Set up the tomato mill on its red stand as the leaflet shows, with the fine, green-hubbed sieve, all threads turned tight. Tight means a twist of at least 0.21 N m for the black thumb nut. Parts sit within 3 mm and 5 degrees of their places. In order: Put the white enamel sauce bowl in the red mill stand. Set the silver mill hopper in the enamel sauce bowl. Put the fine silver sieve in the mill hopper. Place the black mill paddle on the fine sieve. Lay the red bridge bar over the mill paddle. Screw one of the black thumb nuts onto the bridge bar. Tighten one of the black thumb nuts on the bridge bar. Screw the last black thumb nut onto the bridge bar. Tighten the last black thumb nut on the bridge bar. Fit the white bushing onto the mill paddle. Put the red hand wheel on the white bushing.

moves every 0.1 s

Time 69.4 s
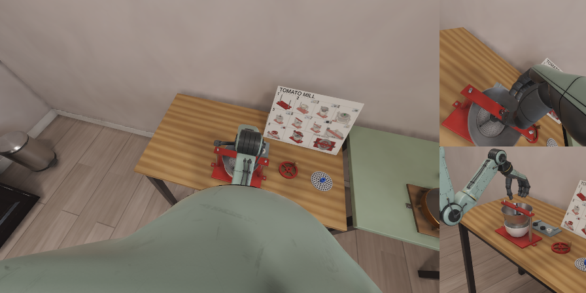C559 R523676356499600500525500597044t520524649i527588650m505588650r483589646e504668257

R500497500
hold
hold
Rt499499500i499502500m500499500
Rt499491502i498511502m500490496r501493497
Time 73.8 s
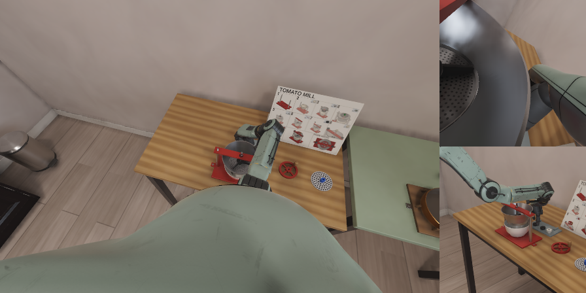C559 R534728391500600500426500568035t520519649i520594650m508552590r486548580e525651298

R500515501t500505500
R499513500t500505500i500495500
R499508500t500504500i500495500
Ri500495500
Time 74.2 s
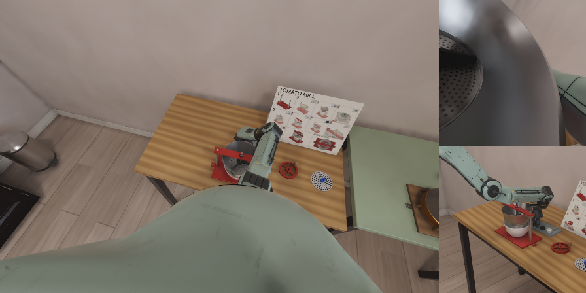C559 R534733391500600500426500568026t520524649i520587650m508552590r486548580e526650299

R500501500500500500500t500503500i500496500
Rt500504500i500495500
Rt500504500i500495500
R501501499t500504500i500495500
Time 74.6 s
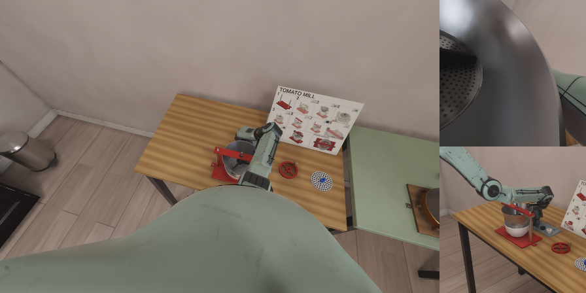C559 R534733391500600500426500568020t520528649i520583650m508552590r486548580e526650300

Rt500504500i501494500
Rt500504500i501494500
Rt500504500i501494500
R500500500t499504500i500494500
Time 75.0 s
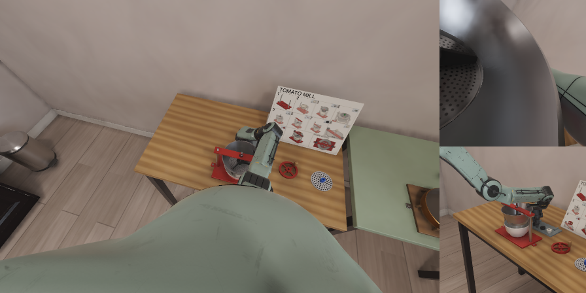C559 R534733391500600500426500568014t520532649i521579651m508552590r486548580e526650299

R500493500t500501499i500497499
R500484500t501505499i501493498m500500498r500500498
R500476500t501511497i501490496m500499496r500500496
R499471499t502514497i502488497
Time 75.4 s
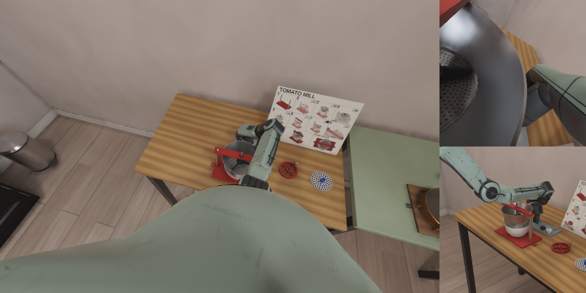C559 R534725391500600500426500568013t519532649i521576650m508552587r486549577e525652297

R500467500t501514497m500500496r500500496
R500468500m500500496r500500497
R500474500m500500496r500500497
R500482500t502512497m500500496r500501497
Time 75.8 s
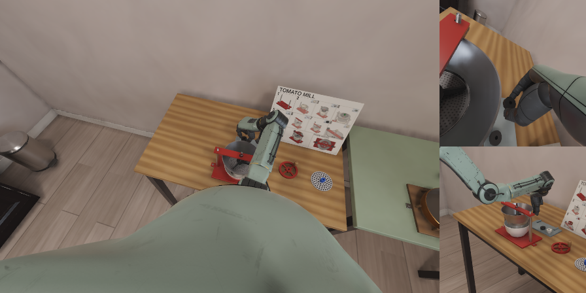C559 R534712391500600501426500568012t519534648i521577650m508552582r486549573e524653296

R500491500
Ri501487496m500500496r500501497
hold
R500500500m500501497r500501497
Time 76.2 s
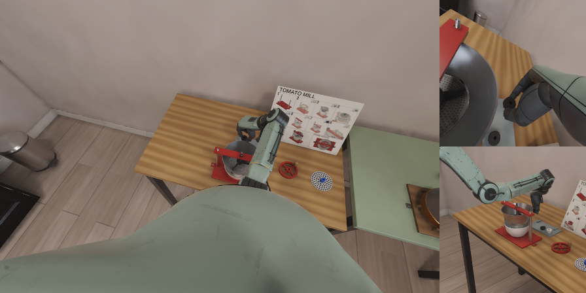C559 R534710391500600500426500568012t520533648i521577650m508552578r486550570e524653296

R500498500
R499486499502500500500
R497474497504500499500i502488497m500501498r500501499
R492468492506501499500
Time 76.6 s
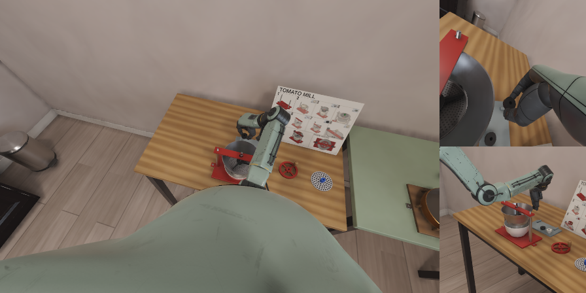C559 R533703390501600505427498568013t520533648i521577650m508554576r486551568e523654294

R487465488508502499500
R481466483508502499500
R474469478507501500500
R469473474505502501500
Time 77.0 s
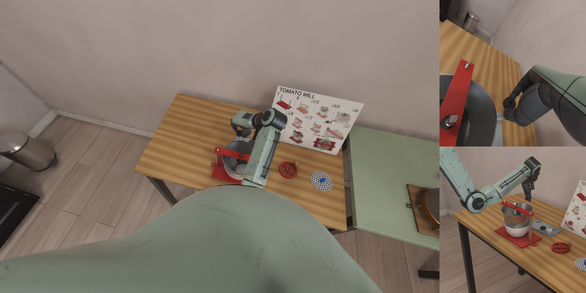C559 R523688383503599516428491569013t520533648i521577650m508554575r486551568e517661282

R465478472500502502500
R462483470495502502500
R461488470490502502500
R463493473488501502500
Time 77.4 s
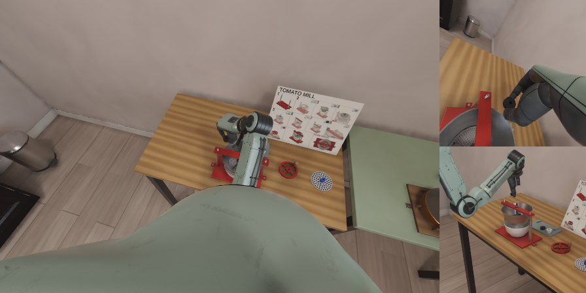C559 R509681371502599510431494572013t520533648i521577650m508554575r486551568e510664274

R470499478490501502500
R479506484494501501500
R490513492497500501500
R497514497
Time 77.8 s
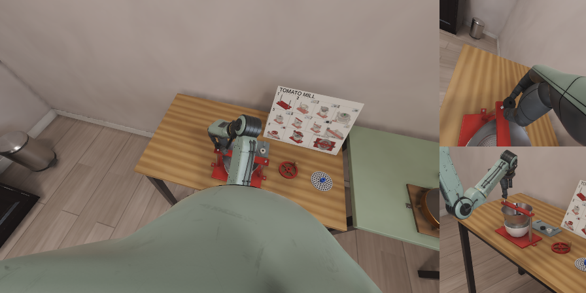C559 R499685363500600500432500573013t520533648i521577650m508554575r486551568e507666270

R500508500
hold
hold
hold
R499502500
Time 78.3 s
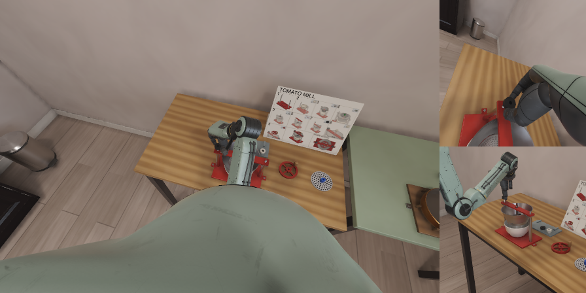C559 R499686363500600500432500573013t520533648i521577650m508554575r486551568e507666269

R499503500
R499504500
R500504500
R500506500
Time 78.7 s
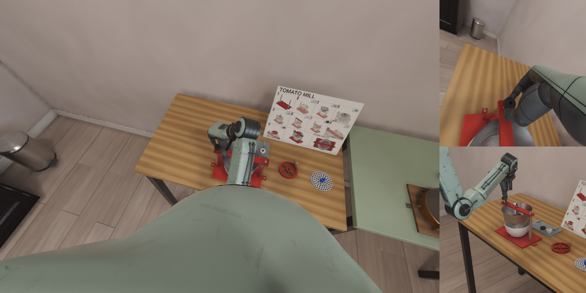C559 R499687363500600500432500573013t520533648i521577650m508554575r486551568e507666269

R500508500
R500505500
R500502500
hold
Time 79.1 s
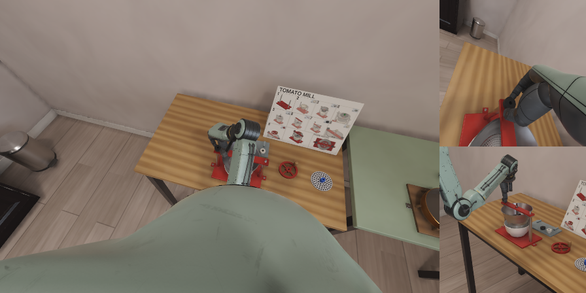C559 R499689364500600500432500573013t520533648i521576650m508554575r486551568e507666268

hold
R500501500500516500500
R500502500500532500500
R500501499500537500500
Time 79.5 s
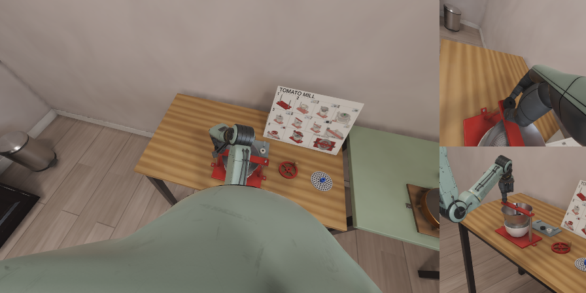C559 R499689363500600500457500590013t519533648i521576650m508554575r486551568e505667263

R500501499500536500500
R500502500500534499500t504513497i501489497
R500502499500533499500
R500501499501534500500
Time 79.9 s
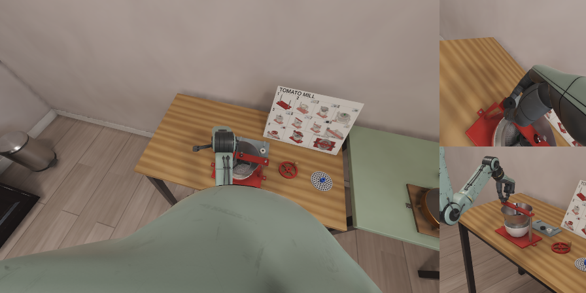C559 R499689363500600500508500600013t519533648i521576650m508554575r486551568e502668255

R500502499501534500500
R500502499500534499500
R500501500499535499500
R499502500500537500500
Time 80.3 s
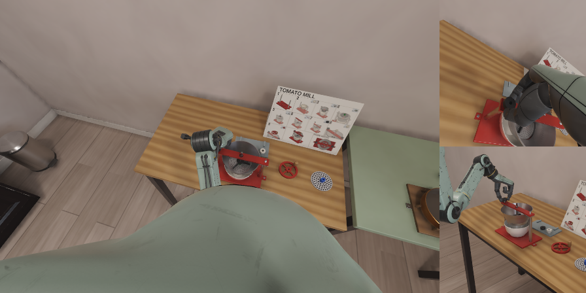C559 R499689363500600500558500582013t520533648i521576650m508554575r486551568e500668257

R499502500500538500500
R499501500499533500500
R499501500499518499500
hold
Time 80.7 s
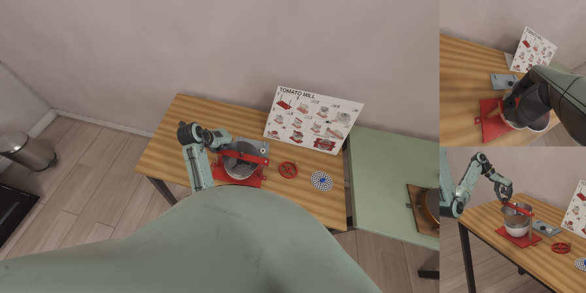C559 R499689362500600500584499555013t519533648i521577650m508554575r486551568e497667265

R500501500500501500500
hold
hold
R500502501t502508498i501493498
R500503501t500501500i500499500
